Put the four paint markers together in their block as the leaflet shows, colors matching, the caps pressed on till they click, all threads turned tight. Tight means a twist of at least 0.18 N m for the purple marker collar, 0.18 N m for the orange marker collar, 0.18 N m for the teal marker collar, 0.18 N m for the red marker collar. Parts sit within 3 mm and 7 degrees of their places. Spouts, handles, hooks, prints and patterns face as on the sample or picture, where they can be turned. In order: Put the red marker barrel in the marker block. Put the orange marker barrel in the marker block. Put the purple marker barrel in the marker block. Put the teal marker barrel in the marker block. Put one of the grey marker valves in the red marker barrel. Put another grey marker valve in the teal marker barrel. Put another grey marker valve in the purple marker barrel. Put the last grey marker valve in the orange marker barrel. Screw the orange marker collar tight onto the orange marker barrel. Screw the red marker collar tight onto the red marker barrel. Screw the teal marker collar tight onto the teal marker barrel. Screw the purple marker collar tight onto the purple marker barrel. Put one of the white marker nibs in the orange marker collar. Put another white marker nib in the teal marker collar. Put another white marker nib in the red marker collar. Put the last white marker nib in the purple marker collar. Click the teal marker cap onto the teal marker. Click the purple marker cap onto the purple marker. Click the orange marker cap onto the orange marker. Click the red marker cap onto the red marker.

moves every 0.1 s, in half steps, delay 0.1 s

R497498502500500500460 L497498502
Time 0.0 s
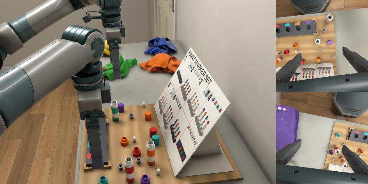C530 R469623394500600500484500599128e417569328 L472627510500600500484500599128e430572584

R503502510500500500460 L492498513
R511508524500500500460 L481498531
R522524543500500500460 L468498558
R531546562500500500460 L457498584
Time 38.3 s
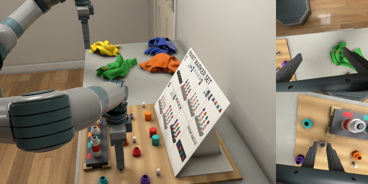C530 R477677435500600500486500599028e453578360 L435627584500600500484500599128e372590632

hold
hold
R499500498500500500472
hold
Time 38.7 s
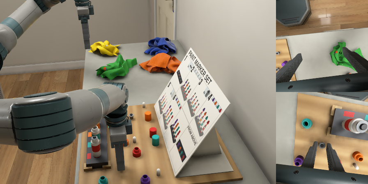C530 R477678435500600500486500599026e453578360 L435627584500600500484500599128e372590632

hold
hold
R497496500
R496476501e497486502
R492454506e492472503
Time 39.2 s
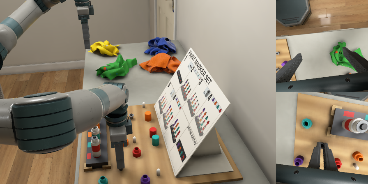C530 R477678435500600500486500599009e453578360 L435627584500600500484500599128e372590632

R479428523e491456514
R462412540e492446526
R445406560e495438541
R433404574e498434554
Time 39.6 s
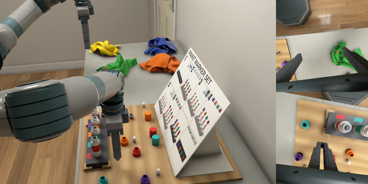C530 R474667439501600500486500599009e451572361 L435627584500600500484500599128e371590633

R426406585e499432566
R421412588e499432573
R422430587e500440577
R428452581e503452575
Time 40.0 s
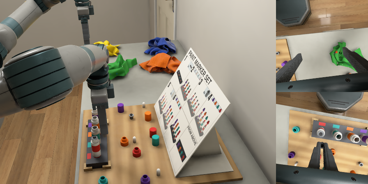C530 R463653452501600499486501599009e451561371 L435627584500600500484500599128e372590632

R445486557e508476558
R466512535e513498538
R485520513e511508519
R494514502501500502500
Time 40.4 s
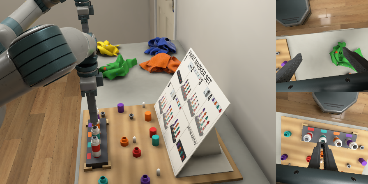C530 R455650462501600499486501599009e451555381 L434627585500600500484500599128e372590632

hold
hold
R497500500
hold
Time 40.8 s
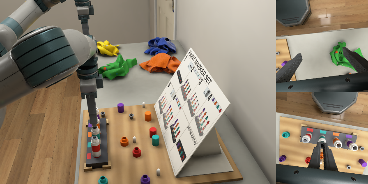C530 R455652462500600500486500599009e452556382 L434627584500600500484500599128e372590632

hold
R499502498
R499506498
R498512497
R498518497
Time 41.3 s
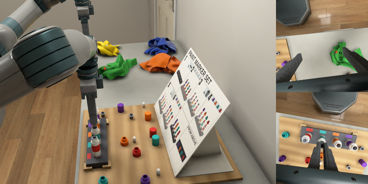C530 R455652462500600500486500599009e452556382 L435627584500600500484500599128e372590632

R498524497
R499528498
R499534498
R498538497
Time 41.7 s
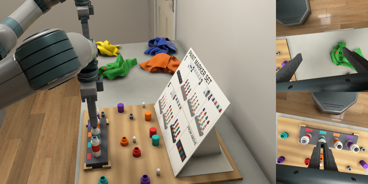C530 R455655462500600500486500599009e453558382 L434627584500600500484500599128e372590632

R498534497
hold
hold
R499520496
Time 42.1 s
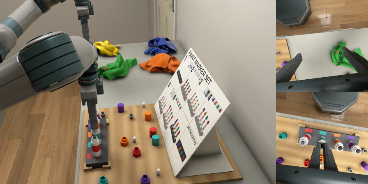C530 R455657462501600500486500599009e454560383 L434627584500600500484500599128e372590632

hold
hold
R499510496
R499504496500500500519e500498503
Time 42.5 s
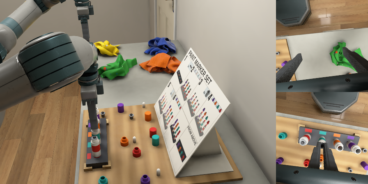C530 R455657462500600500486500599009e454560383 L434627584500600500484500599128e372590632

R498502497
hold
R498500497
R499498498
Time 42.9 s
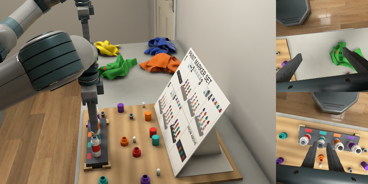C530 R455658462500600499486501599028e454559383 L435627584500600500484500599128e372590632

R504482505
R511466514
R526464543
R544476570e519498566
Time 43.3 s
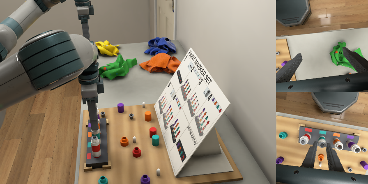C530 R456655463500600500486500599028e454558384 L435627584500600500484500599128e372590632

R560500595e531512596
R571520609e537526612
R574536614e539542618
R574546614e538552619
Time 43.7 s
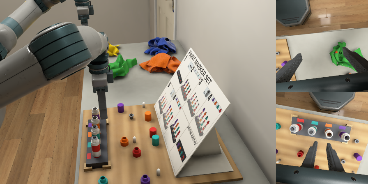C530 R464654475500600499486501599028e457559395 L434627585500600500484500599128e372590632

R574552614e535558618
R572554611e529564617
R566554603e523564609
R559554591e517562597
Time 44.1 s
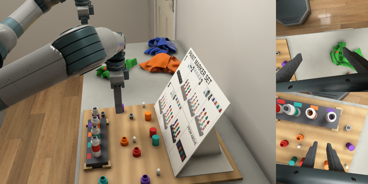C530 R477663496499600499486501599028e464569418 L435627584500600500484500599128e372590632

R545548568
R533540548
R517526527
R508514511
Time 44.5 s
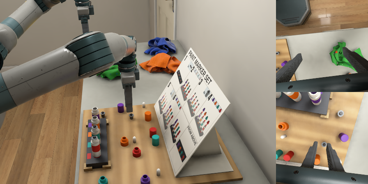C530 R483670506499600499486501599028e465575427 L435627585500600500484500599128e372590632

hold
hold
hold
R499510498
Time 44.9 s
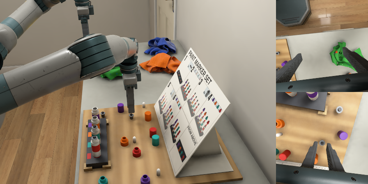C530 R485671508500600500486500599028e465577429 L435627584500600500484500599128e372590632

R499520498
R499528498
R499530498
R499526498
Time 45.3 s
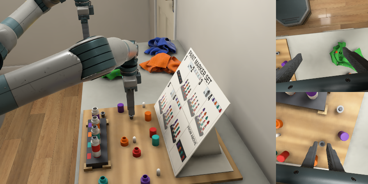C530 R485675508500600500486500599028e466579429 L435627584500600500484500599128e372590632

R498518497
hold
hold
R499500498
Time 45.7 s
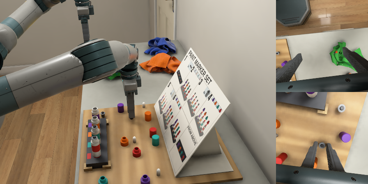C530 R485678508500600500486500599028e466581430 L435627584500600500484500599128e372590632

R499498498500500500472
hold
hold
hold
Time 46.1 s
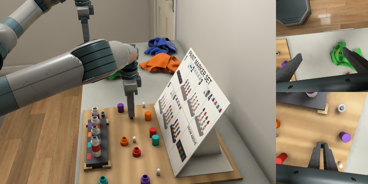C530 R485678508500600500486500599009e466581430 L435627584500600500484500599128e372590632

R498496497
R495478496
R488454494
R468430484
R445416473e482436466
R420410459e477424455
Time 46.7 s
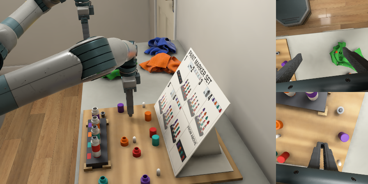C530 R482671507500600500486500599009e465575427 L435627585500600500484500599128e372590632

R403410452e472420449
R391416446e469420444
R386422443e467426445
R390432445e468434449
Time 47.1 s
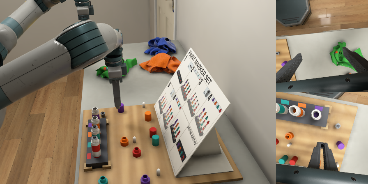C530 R468658500501600500486500599009e460561418 L434627584500600500484500599128e372590632

R399446450e472448456
R424474461e483470470
R449500475500500503500e495490486
R472512486
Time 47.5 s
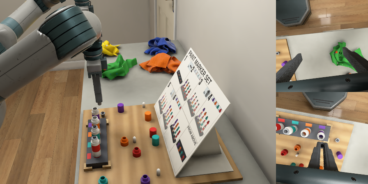C530 R454650493501600500486500599009e456555413 L434627584500600500484500599128e372590632

hold
hold
hold
R498498497
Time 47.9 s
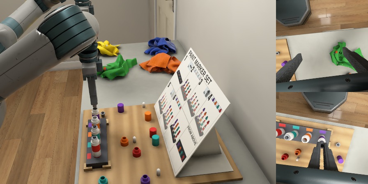C530 R451652492500600500486500599009e456555412 L435627585500600500484500599128e372590632

hold
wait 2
R499502498
R499506498
R499512498
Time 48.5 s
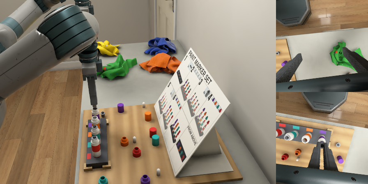C530 R451652492500600500486500599009e456555412 L435627584500600500484500599128e372590632

R498518497
R498524497
R498528497
R499534498
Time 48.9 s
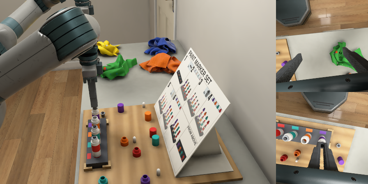C530 R451655492500600500486500599009e457556413 L435627584500600500484500599128e372590632

R499538498
R499532498
hold
hold
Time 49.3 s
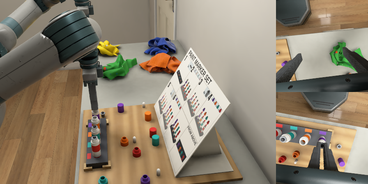C530 R451657492500600500486500599009e458558413 L434627584500600500484500599128e372590632

hold
R499510496
R499504496500500500519
R499502496
hold
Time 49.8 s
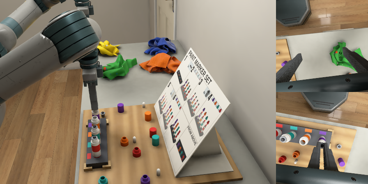C530 R451658492500600500486500599028e458558413 L435628584500600500484500599128e372590632

R498500497
R498496497
R498478501e494488502
R500460510e489482506
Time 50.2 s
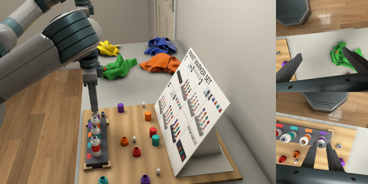C530 R451657492500600500486500599028e458558413 L435627584500600500484500599128e372590632

R505458541e490486534
R509474573e497502567
R512514598e507526597
R514552604e512546608
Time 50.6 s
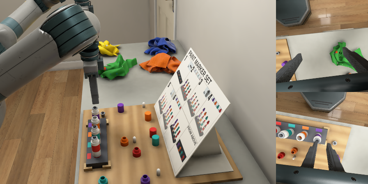C530 R452652498500600500486500599028e457556417 L434627584500600500484500599128e372590632

R513582585e518560596
R508592558e519562576
R504584532e517554550
R501568514e514544529
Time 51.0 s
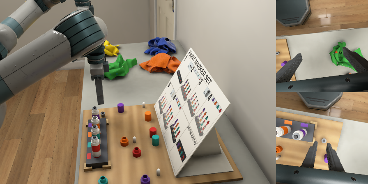C530 R454666512500600499486501599028e459565434 L435627585500600500484500599128e372590632

R499544506e509528516
hold
hold
hold
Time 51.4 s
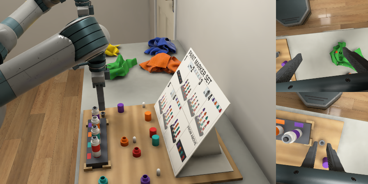C530 R455671513500600500486500599028e460568436 L435627584500600500484500599128e372590632

hold
R499508498
R500520497
R499528498
R499532498
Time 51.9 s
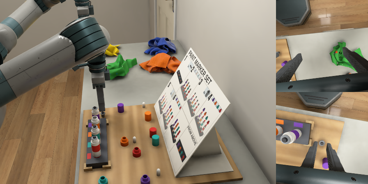C530 R455673513500600500486500599028e461570436 L434627584500600500484500599128e372590632

R499526498
R499518498
hold
hold
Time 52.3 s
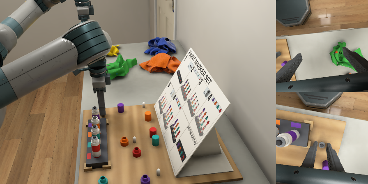C530 R455677513500600500486500599028e461572437 L435627585500600500484500599128e372590632

hold
R498500497500500500472
hold
hold
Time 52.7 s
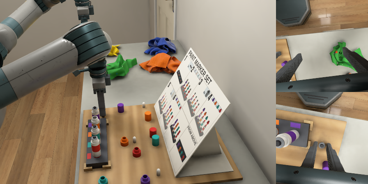C530 R455678513500600500486500599012e462572437 L435627584500600500484500599128e372590632

hold
R499494498
R499478498
R499454496
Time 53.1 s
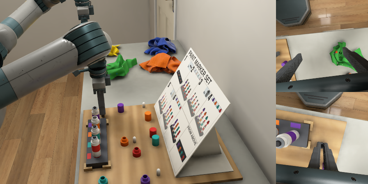C530 R455678513500600500486500599009e462572437 L435627584500600500484500599128e372590632

R500424493e487460479
R498400484e482446469
R497382470e480436453
R494378452e480436435
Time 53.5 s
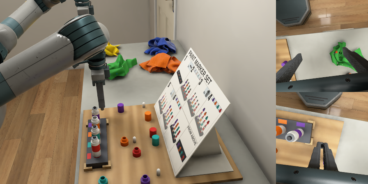C530 R455666512500600500486500599009e460566434 L435627584500600500484500599128e372590632

R493392423e482440411
R493412399e483450393
R492442377e487464378
R492466367e490478371
